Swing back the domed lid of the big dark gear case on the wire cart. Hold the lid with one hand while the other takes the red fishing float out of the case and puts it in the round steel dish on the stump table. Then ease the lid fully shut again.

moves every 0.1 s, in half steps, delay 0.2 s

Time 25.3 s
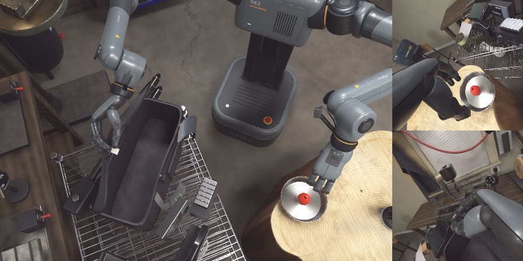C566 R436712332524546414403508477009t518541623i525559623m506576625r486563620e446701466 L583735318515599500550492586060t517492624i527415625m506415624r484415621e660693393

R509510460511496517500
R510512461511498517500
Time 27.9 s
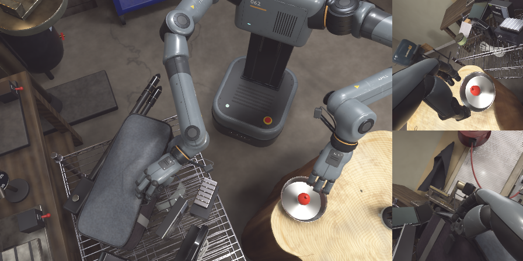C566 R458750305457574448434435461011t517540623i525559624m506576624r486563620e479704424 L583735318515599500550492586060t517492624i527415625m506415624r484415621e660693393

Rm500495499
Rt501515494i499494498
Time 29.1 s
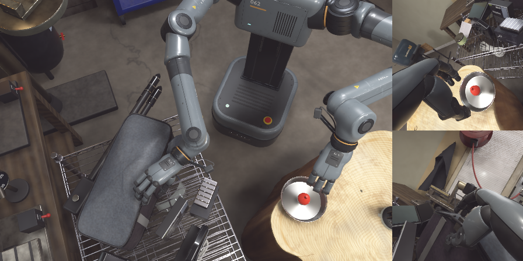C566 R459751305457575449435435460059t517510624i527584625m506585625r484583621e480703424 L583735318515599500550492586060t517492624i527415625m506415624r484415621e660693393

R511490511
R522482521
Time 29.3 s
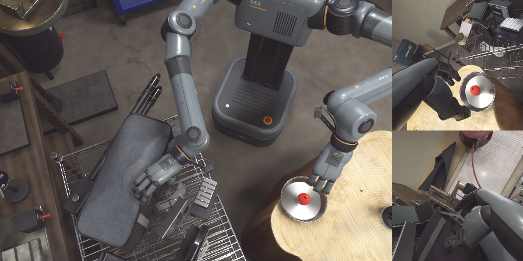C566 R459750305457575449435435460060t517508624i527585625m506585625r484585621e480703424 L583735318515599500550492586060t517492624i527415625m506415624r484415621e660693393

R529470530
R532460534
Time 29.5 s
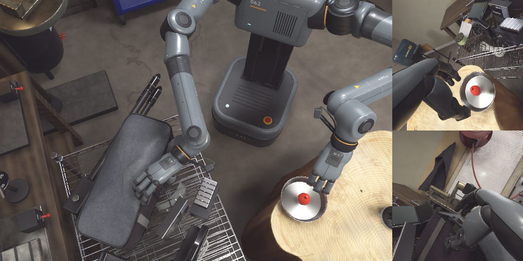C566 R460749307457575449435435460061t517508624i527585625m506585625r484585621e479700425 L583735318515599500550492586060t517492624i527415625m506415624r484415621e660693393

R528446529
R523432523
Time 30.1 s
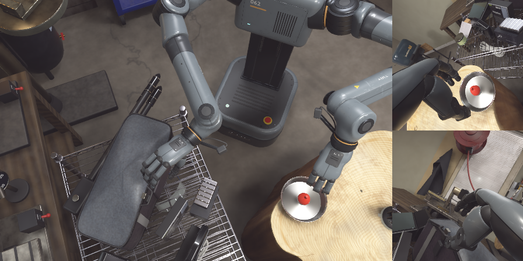C566 R468733315457575449435435460061t517508624i527585625m506585625r484585621e475689431 L583735318515599500550492586060t517492624i527415625m506415624r484415621e660693393

R502478503
hold
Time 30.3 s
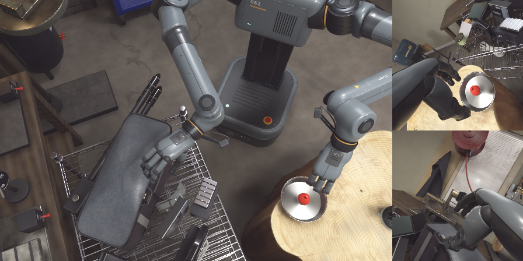C566 R469726316457575449435435460061t517508624i527585625m506585625r484585621e475686433 L583735318515599500550492586060t517492624i527415625m506415624r484415621e660693393

hold
hold
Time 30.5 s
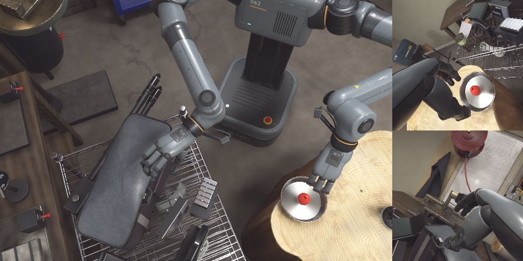C566 R469723317457575449435435460061t517508624i527585625m506585625r484585621e475685434 L583735318515599500550492586060t517492624i527415625m506415624r484415621e660693393

hold
R501500502
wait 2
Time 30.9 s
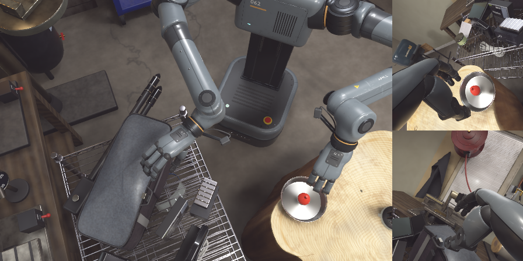C566 R469723317457575449435435460061t517508624i527585625m506585625r484585621e475685433 L583735318515599500550492586060t517492624i527415625m506415624r484415621e660693393

hold
hold
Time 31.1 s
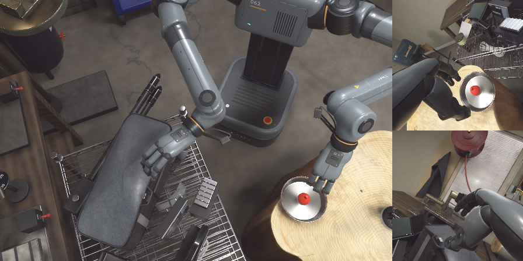C566 R469723317457575449435435460061t517508624i527585625m506585625r484585621e475685433 L583735318515599500550492586060t517492624i527415625m506415624r484415621e660693393

hold
hold
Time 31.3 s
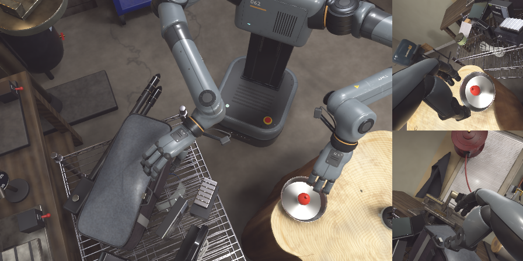C566 R469723317457575449435435460061t517508624i527585625m506585625r484585621e475685433 L583735318515599500550492586060t517492624i527415625m506415624r484415621e660693393

hold
hold
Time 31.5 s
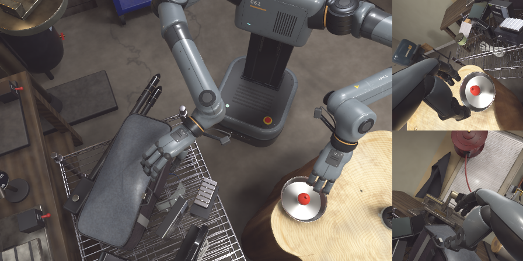C566 R469723317457575449435435460061t517508624i527585625m506585625r484585621e475685433 L583735318515599500550492586060t517492624i527415625m506415624r484415621e660693393

hold
hold
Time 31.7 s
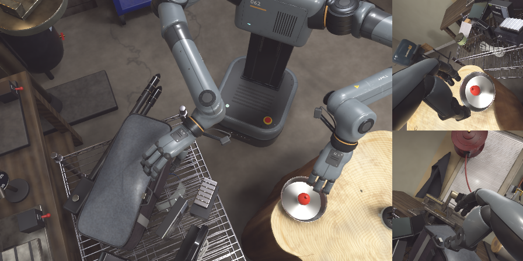C566 R469723317457575449435435460061t517508624i527585625m506585625r484585621e475685433 L583735318515599500550492586060t517492624i527415625m506415624r484415621e660693393

done
